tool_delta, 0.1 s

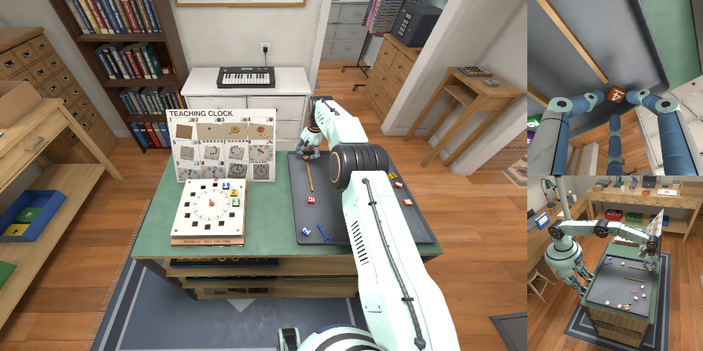R 201 648 677, 0 99 10, -46 -9 88, 38, tips 0 -27 146, 23 14 147, -24 13 147. Base. Head 0 50. Camera 702, 0 77 64, 100 0 0

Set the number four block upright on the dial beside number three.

R500500503500500499499i500500500m500500500 E500500
